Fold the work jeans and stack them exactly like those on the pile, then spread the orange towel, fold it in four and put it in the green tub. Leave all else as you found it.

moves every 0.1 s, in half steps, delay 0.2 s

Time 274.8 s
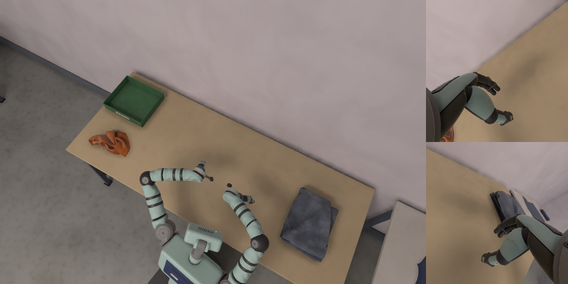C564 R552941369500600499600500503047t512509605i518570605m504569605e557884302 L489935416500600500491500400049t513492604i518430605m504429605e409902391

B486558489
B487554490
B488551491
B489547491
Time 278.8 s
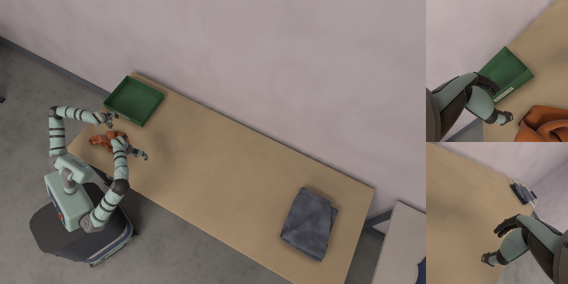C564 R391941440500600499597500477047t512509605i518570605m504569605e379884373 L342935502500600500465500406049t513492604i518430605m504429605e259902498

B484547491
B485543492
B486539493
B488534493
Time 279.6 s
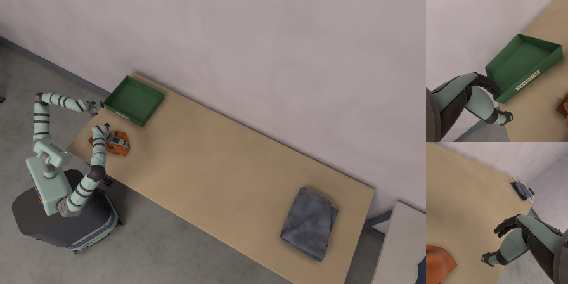C564 R363941457500600499596500473047t512509605i518570605m504569605e349884390 L317935521500600500461500408049t513492604i518430605m504429605e235902519

B498506499
hold
hold
hold
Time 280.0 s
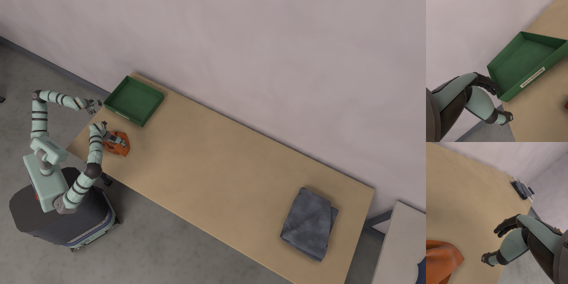C564 R359941459500600499596500472047t512509605i518570605m504569605e346884391 L314935523500600500461500408049t513492604i518430605m504429605e233902522

hold
hold
hold
hold
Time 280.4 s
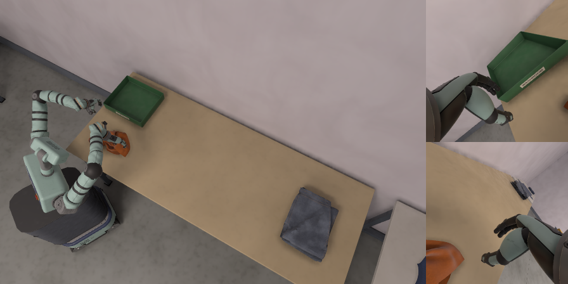C564 R360941459500600499596500472047t512509605i518570605m504569605e346884392 L314935523500600500461500408049t513492604i518430605m504429605e233902522

hold
R500508498t501505500i500495500m500495500
R500518498t501508499m500498500
R500532500500502502500t500502500i500498500
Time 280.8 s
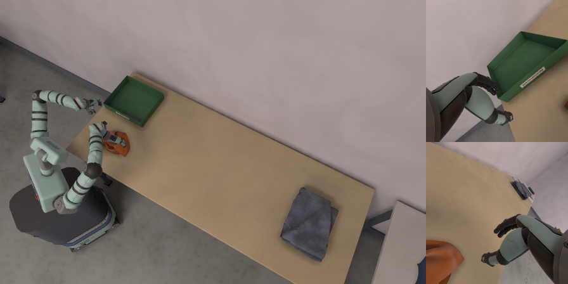C564 R360941459500600499596500472047t512510605i518569605m504569605e347884392 L314935523500600500461500408049t513492604i518430605m504429605e233902522

R500544500503504504500t500505500i500497500m500498500
R500554500503504504500t501513498i500491499m500494499
R500562500503502504500t500501500i500499500m500499500
R500564500503502504500t500495500m500500501
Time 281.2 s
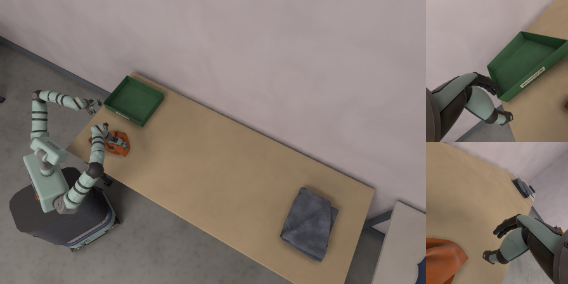C564 R360950459498600500595502470036t513516604i518564605m504566605e349888394 L314935523500600500461500408049t513492604i518430605m504429605e233902522

R500564500503504504500m500501501
R500564500e520546518
R500562498500502502500
R500556498
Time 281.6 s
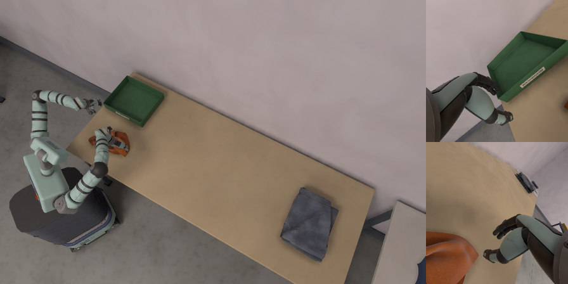C564 R360965460496600502595504468037t513515604i518564605m504565606e353896397 L314935523500600500461500408049t513492604i518430605m504429605e233902522

R500548498
R500534498
R499522496
R499510496
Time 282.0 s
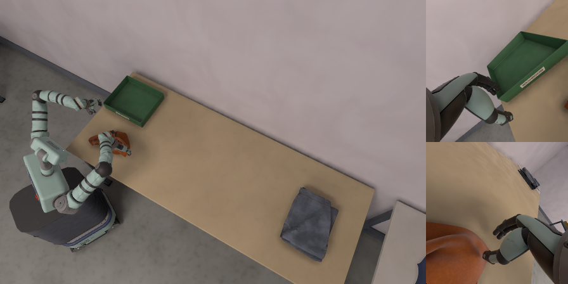C564 R360977460495600501594505468038t513514604i518564605m504564606e354903400 L314935523500600500461500408049t513492604i518430605m504429605e233902522

hold
R500498498
hold
hold
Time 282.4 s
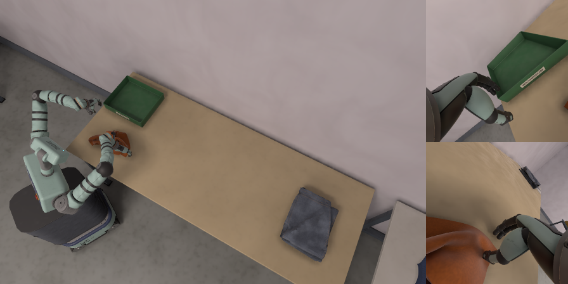C564 R360980460495600502594505468038t513514604i518564605m504564606e355904401 L314935523500600500461500408049t513492604i518430605m504429605e233902522

R499498496
R499500496
hold
R500500498
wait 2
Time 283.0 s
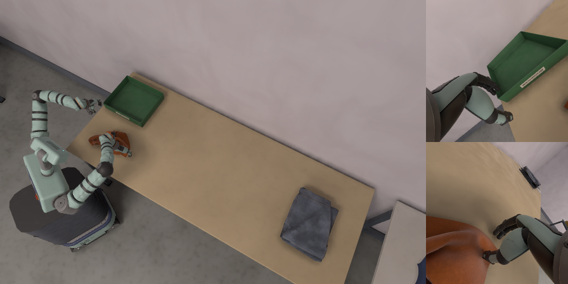C564 R360980460495600502594505468038t513514604i518564605m504564606e355904401 L314935523500600500461500408049t513492604i518430605m504429605e233902522

R498498498
R498500498
R499500496
hold
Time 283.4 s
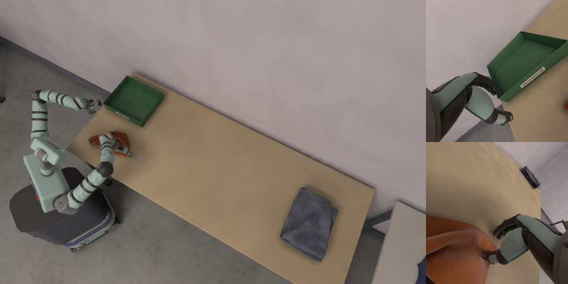C564 R360981460495600502594505468038t513514604i518564605m504564606e355904401 L314935523500600500461500408049t513492604i518430605m504429605e233902522

R500500498t499500501
hold
hold
Rt500504500i500498500m500497500
R497498496t500507499i500495500m500495499
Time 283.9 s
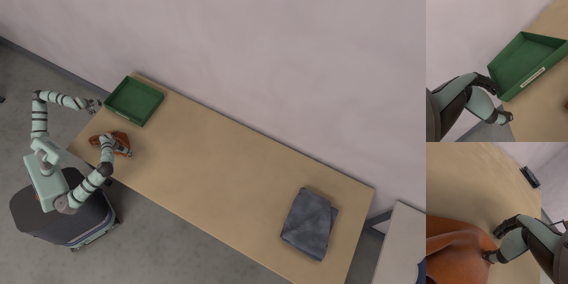C564 R360981460495600502594505468038t513514605i518564605m504564606e355904401 L314935523500600500461500408049t513492604i518430605m504429605e233902522

R496498499m500494499
R496498499t500506500i500495500m500495500
R494498499t500504500i500496500m500496500
R494498499t500504500i500496500m500496500
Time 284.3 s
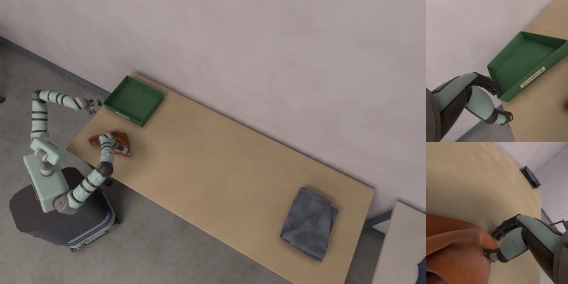C564 R359981460495600502594505468027t513519604i518559605m504558605e355904401 L314935523500600500461500408049t513492604i518430605m504429605e233902522

R496500499t500505500i500495500m500495500
R496500499i500495500
R494500499t500504500i500495500m500496500
R494500499t500505500i500495500m500495500
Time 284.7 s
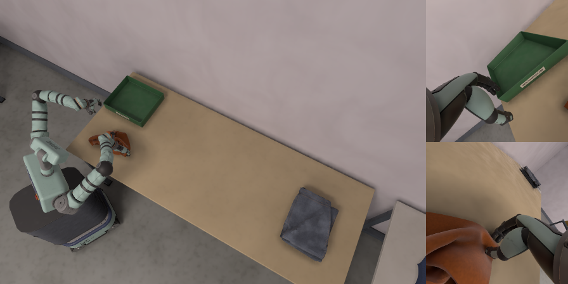C564 R358981461495600502594505468017t513524605i517553605m504553605e354904402 L314935523500600500461500408049t513492604i518430605m504429605e233902522

R496500499t500505500i500495500
R496500499t500505500i500495500m500495500
R494500499t500505500i500495500m500495500
R493500497t500506500i500494500m500495500
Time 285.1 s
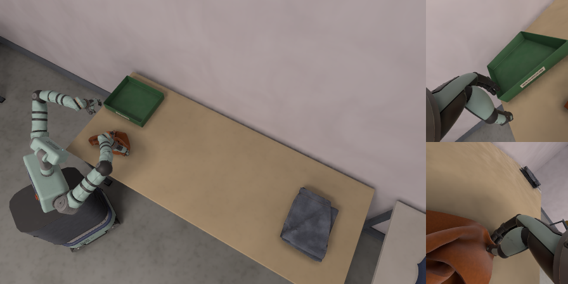C564 R357981461495600502595505468006t513529605i518548606m504548605e353904403 L314935523500600500461500408049t513492604i518430605m504429605e233902522

R495500497t500506500i500494499m500495500
Ri500492498m500494499
R498500498t500502499i500496499m500493499
Rt500511497i499493498m500495498
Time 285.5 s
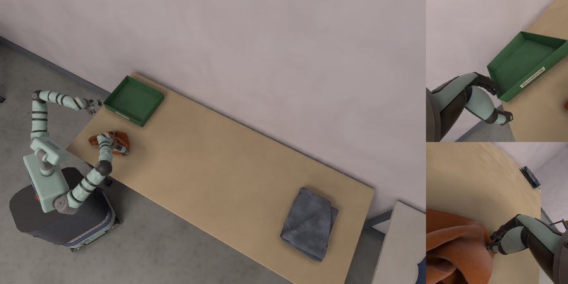C564 R356981461495600502594505468002t513530606i518546606m504545607e353904403 L314935523500600500461500408049t513492604i518430605m504429605e233902522

Rt502524491i498485494m500492495
Rt504534484i497479490m501489493
Rt504537481i498477488m501487492
Rt504536481
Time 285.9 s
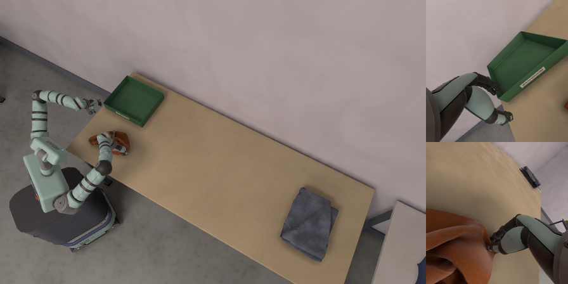C564 R356981462495600502594505468001t513531606i518544606m505545607e353904403 L314935523500600500461500408049t513492604i518430605m504429605e233902522

hold
hold
hold
R504490497500496498500 L502500498t500495500i500505500m500505500
R510478498500494498500 L502504498t500491500m500503500
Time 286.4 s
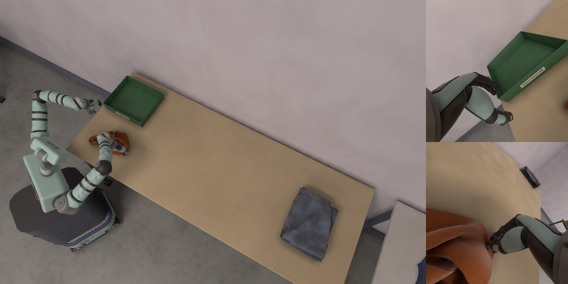C564 R356981462495600502594505468000t513531606i518544606m504545607e353904403 L314935523500600500461500408049t513492604i518430605m504429605e233902522

R515466501499490496500 L503508495t500498500i500502500
R517458503499486494500 L505510495500498500500t500495500i500503500m500502500
R519460504499484494500 L507512496t500501500i500501500
R522468506499480496500 L509516496500498500500
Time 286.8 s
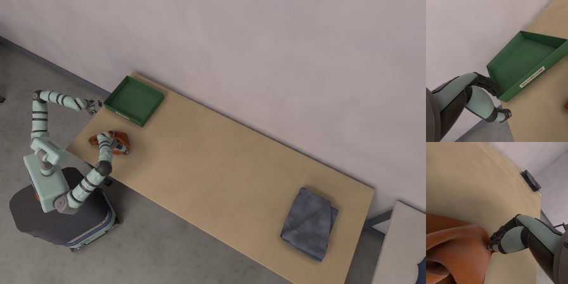C564 R359976462497600501596503474000t513531606i518544606m503545607e353901401 L315937523500600500461500408041t513487604i518434605m504432605e234903522

R524476505500478498500 L509518496500496500500i500499500
R522480506502480498500 L511516496500496500500
R520482506502480500500 L513514495
R520482506500478500500 L511514494498498500500
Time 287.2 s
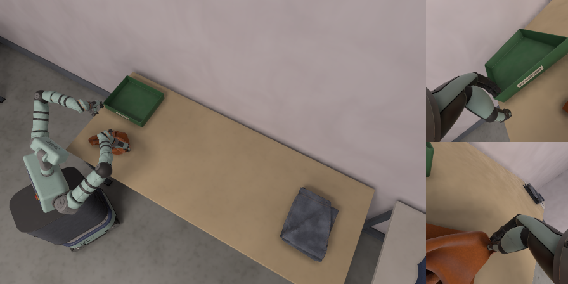C564 R364970464500600500599500488000t513532606i517544606m503545607e356901397 L317941523500600499463499407040t513487604i518435605m504434605e237903522

R517484505500478500500 L511514494498496500500
R517486505502478500500 L513514493498496500500
R518490507502478500500 L513514493498496500500
R518492507500478500500 L511516496
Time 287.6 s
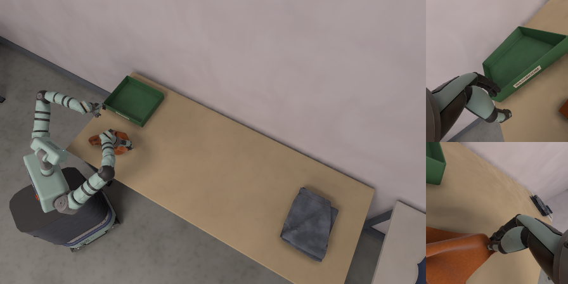C564 R368967466500600500600500505000t514532606i518544606m503544606e360903393 L320945522499600498465498406040t513487604i518434605m504434605e240904523

R516492509500478500500 L511516496500498500500
R516494509502480500500 L511514494500496500500
R516494509502480500500 L511514494500496500500
R516496509502478500500 L511514494500496500500
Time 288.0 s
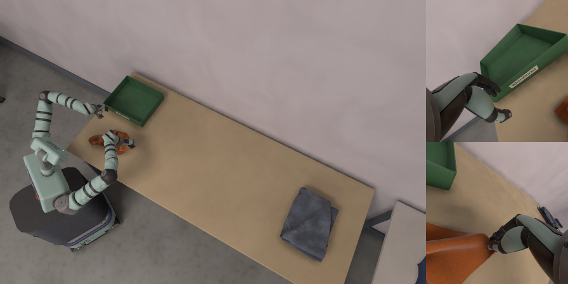C564 R372966468500600500598500522000t514532606i518544606m503544606e363906390 L323949522499600497467497406040t513487604i518434605m504434605e244905523

R514496509500478500500 L511514494498496500500
R514496509500478500500 L511514494
R515496511502478500500 L511514496500496500500
R515496511502480500500 L511514496
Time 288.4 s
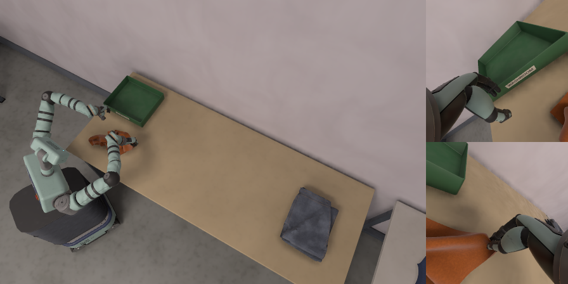C564 R376965471500600499593500537000t514532606i518544606m503544606e366910388 L326953521499600496470496405040t513487604i518434605m504434605e247906523

R515496511502480500500 L511514494500496500500
R515498511500478500500 L509514494
R513496512500478500500 L511514494500498500500
R513496512502480500500 L511514494500496500500
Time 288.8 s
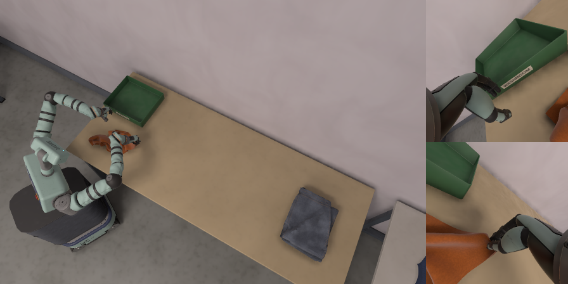C564 R379965474500600500585500552000t514532606i518544606m503543606e367914387 L328957520499600496473495404040t513487604i518434605m504434605e251907522

R510496510502480500500 L509512496500496500500
R510498508502482500500 L507508496500498500500
R507498507500488500500 L505506495
R503496504500492500500 L503504495500498500500
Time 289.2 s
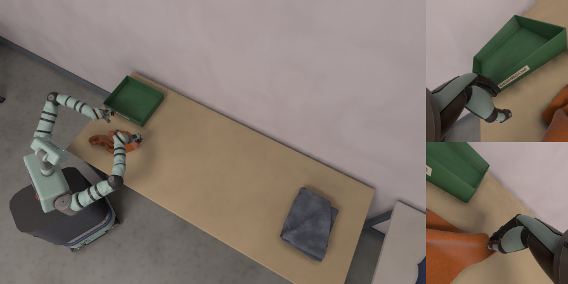C564 R382965477500600500576500565000t514532606i518544606m503543606e369917386 L331961520498600495475495403040t513487604i518434605m504434605e254908522

L500500498
R500496498
hold
hold
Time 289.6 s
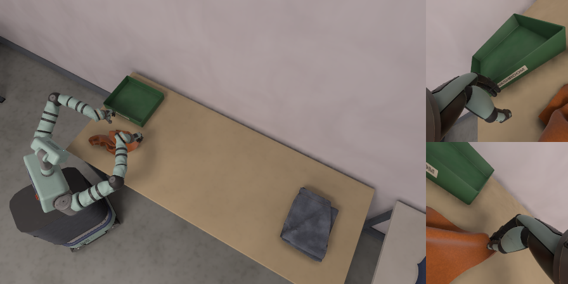C564 R383965478500600500573500569000t514532606i518544606m503543606e369918387 L331962520498600495476495403040t513487604i518434605m504434605e255908522

L504500497
L507506494500498498500
L511512492500494498500
L514516491500494500500
L516522489500494500500
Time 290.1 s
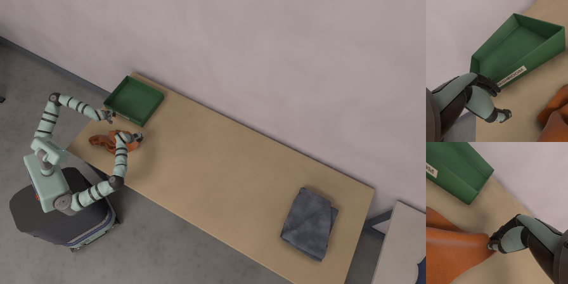C564 R383965478500600500573500569000t514532606i518544606m503543606e369918387 L333964519499600495478495403040t513487604i518434605m504434605e257909522

L516526487500492500500
L514528487500492500500
L512528487500492500500
L509530486500494498500
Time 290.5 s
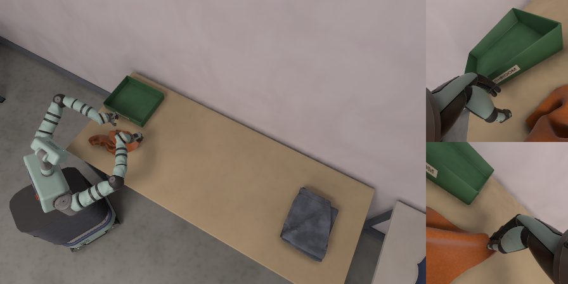C564 R383965478500600500573500569000t514532606i518544606m503543606e369918387 L337970517499600494484494401040t513487604i518434605m504434605e263911520

L507532486502496498500
L503528485
L503522483500498500500
L499510478
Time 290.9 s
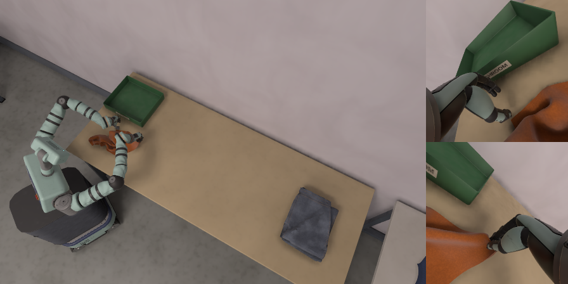C564 R383965478500600500573500569000t514532606i518544606m503543606e369918387 L339978514500600495487495401040t513487604i518434605m504434605e268914519

L496502472
L495498475
L496498480
hold
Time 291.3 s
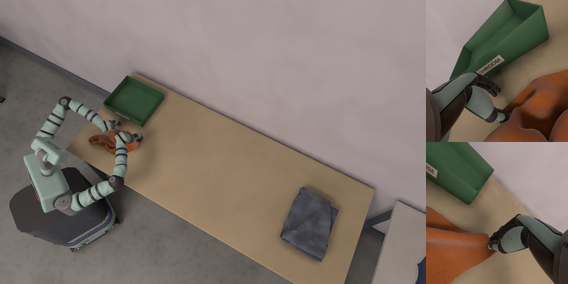C564 R383965478500600500573500569000t514532606i518544606m503543606e369918387 L339980509500600495488495401040t513487604i518434605m504434605e270914518

L497496496
hold
hold
hold
hold
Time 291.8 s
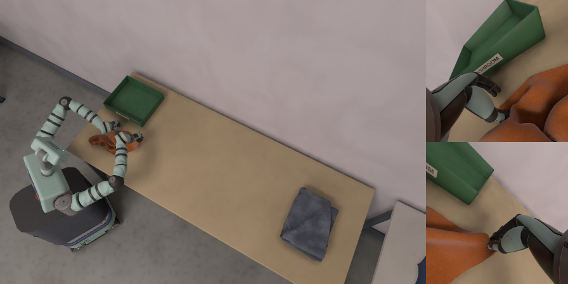C564 R383965478500600500573500569000t514532606i518544606m503543606e369918387 L338980508500600495488495401040t513487604i518434605m504434605e270913518

L500498498
L500500498
L500502498
L498502498
L498502498
L499502496
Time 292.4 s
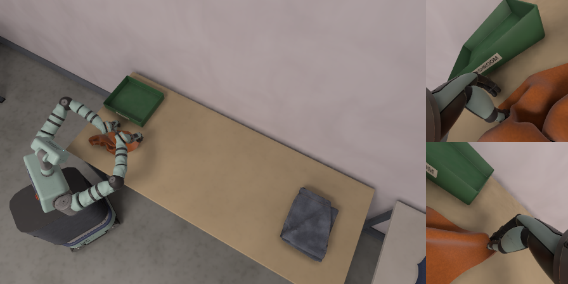C564 R383965478500600500573500569000t514532606i518544606m503543606e369918387 L338981508500600494488494401040t513487604i518434605m504434605e270914518

L499502496
L498502498
L498504498
hold
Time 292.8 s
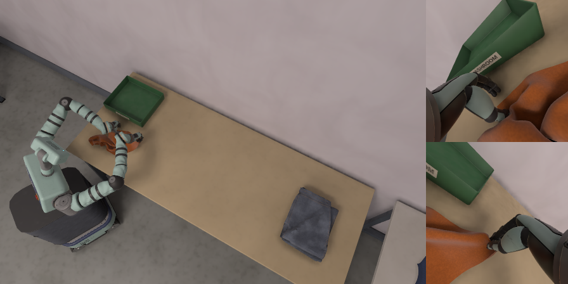C564 R383965478500600500573500569000t514532606i518544606m503543606e369918387 L338982508500600495488495401040t513487604i518434605m504434605e271914518

Lm499500500
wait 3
Lt500495500i500505500m500505500
L499502496
L499502494
L496502493t500496500i500505500m500505500
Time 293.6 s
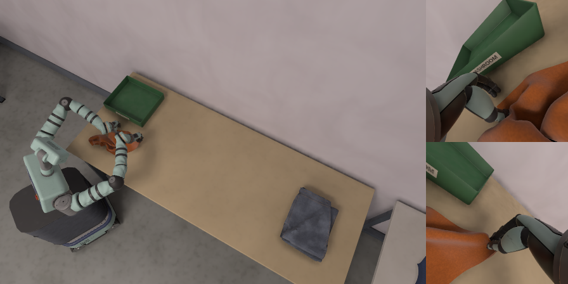C564 R383965478500600500573500569000t514532606i518544606m503543606e369918387 L338982508500600495488495401035t512485604i518436605m503438605e271914518

L496502493t500496500
Lt500496500i500504500m500504500
L497500495t500496500i500504500m500505500
L497500495t500496500i500504500
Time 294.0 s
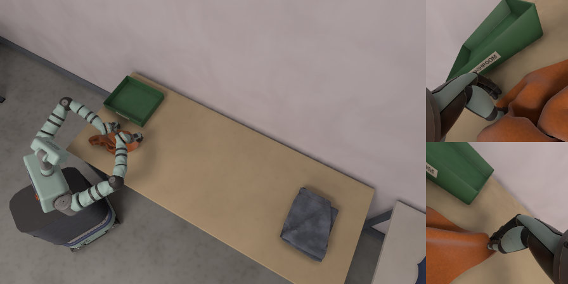C564 R383965478500600500573500569000t514532606i518544606m503543606e369918387 L338982507500600495488495401027t513481604i518441605m503443605e271914518

L499502494t500496500i500504500m500505500
L499500494t500496500i500504500m500505500
L497500495t500496500i500504500m500505500
L497502495t500496500i500504500m500505500
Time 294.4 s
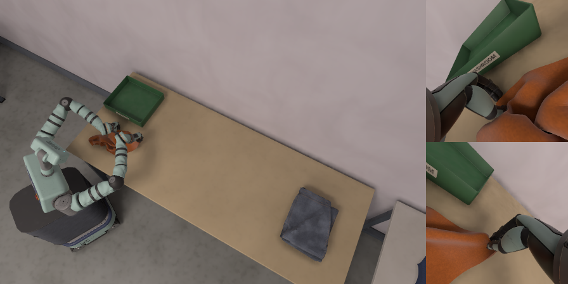C564 R383965478500600500573500569000t514532606i518544606m503543606e369918387 L338982506500600494488494401017t512477604i518446605m503449605e272914517

L497502495t500496500i500505500m500505500
L497502495t500496500i500505500m500505500
L497502495t500495500i500505500m500505500
Lt500495500i500505500m500505500
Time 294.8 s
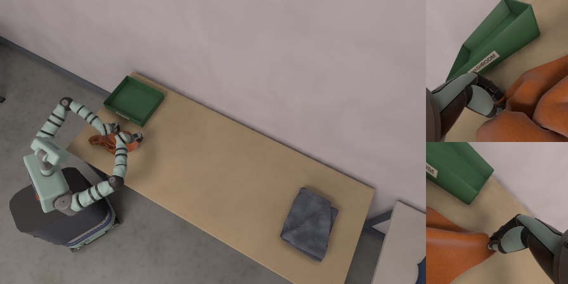C564 R383965478500600500573500569000t514532606i518544606m503543606e369918387 L338982505500600494488494401008t512474604i518451605m503455605e272914517

Lt500495500i500506500m500505500
Lt500499500i500507499m500505500
L498504500i499508498
Lt501491498m501504498
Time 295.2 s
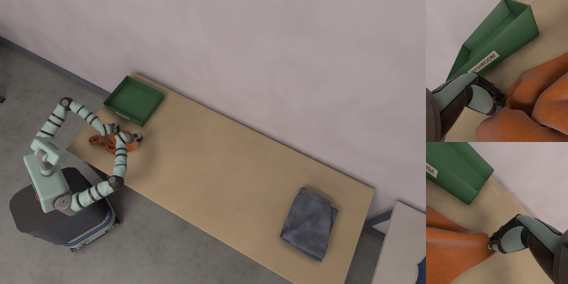C564 R383965478500600500573500569000t514532606i518544606m503543606e369918387 L338981505500600495488495401003t512472605i519454606m503459606e272913517

Lt502479492i498513494m501507495
Lt504468486i498519490m502511493
Lt505466483i498521489m502512493
hold
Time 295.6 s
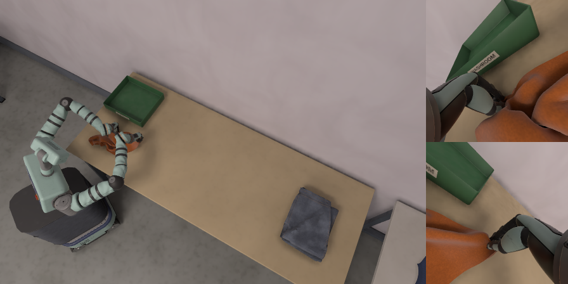C564 R383965478500600500573500569000t514532606i518544606m503543606e369918387 L338982505500600494488494401000t511471605i517458605m502461605e272914517

Lm502511493
hold
Lt505468484m501512493
hold
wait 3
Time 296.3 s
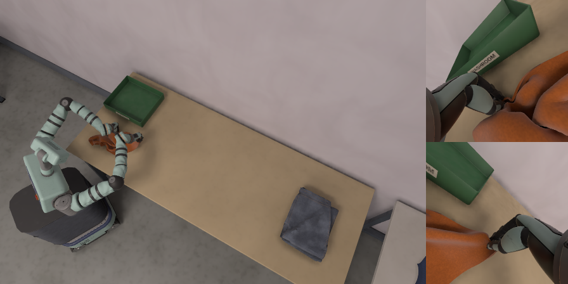C564 R383965478500600500573500569000t514532606i518544606m503543606e369918387 L338981505500600495488495401000t512470605i518459605m504462606e272914517

R502494498 L499494504502502500500
R505490495502500498500 L500482510502504502500
R509484492 L504468518504508501500
R512478489502500498500 L504454520506510499500
R511472485504500497500 L506444519508514498500
R511470483505500495500 L510440516508516498500
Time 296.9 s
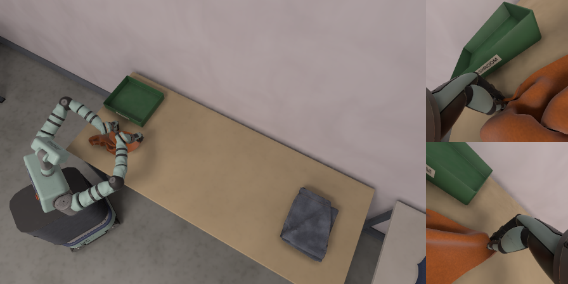C564 R385963477501600501573499569000t514532606i518544606m503543606e369917385 L339977508499600497484497401000t512470605i518459605m504462606e269911518

R511468483505500495500 L510442508507518496500
R509466484505498495500 L511444504507520496500
R507466482505498495500 L510446500509522496500t505468484
R507464482505500495500 L509446496509522494500
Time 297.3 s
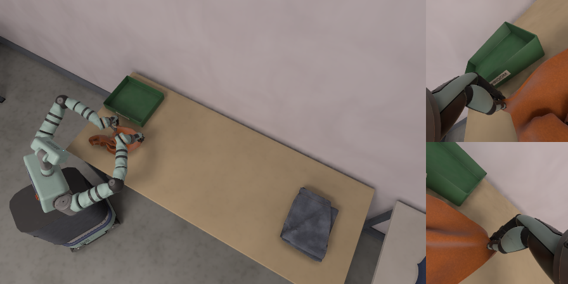C564 R388957474504600504573494568000t514532606i518544606m503543606e370914380 L341965511501600502471503404000t511469605i518459605m504462606e266908518

R507462482505502495500 L509448494507522494500
R505462483505500495500 L511450494507522496500
R505460483505500493500 L511450494509522496500
R505458483505500493500 L511450492509522494500
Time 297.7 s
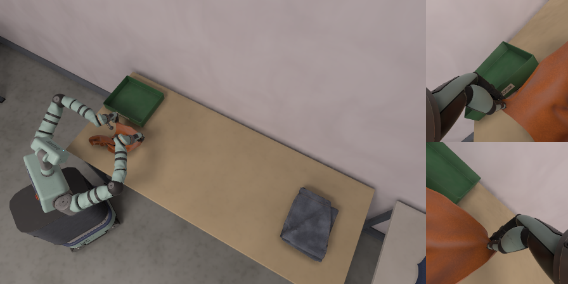C564 R390949471508599509572488568000t514532605i518544606m503543606e371911375 L344953511506600508456510411000t511469605i518459605m504462606e262906519

R504458481505500495500 L512450489507522494500
R502456481505500495500 L512448489507522494500
R504454481505500495500 L512446489507522494500
R504454481505500495500 L512446489507522494500
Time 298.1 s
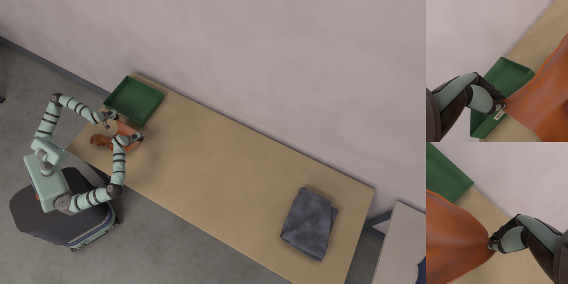C564 R391940468513598512572482567000t514532605i518544606m503543606e371908371 L347943510511599513442517420000t511469605i518459605m504462606e260904519

R504452481505502493500 L514446491509520494500
R506450478507504493500 L515444493509520494500
R505446476506506491500 L514442491508516490500
R503444475508510488500 L516438490508514488500
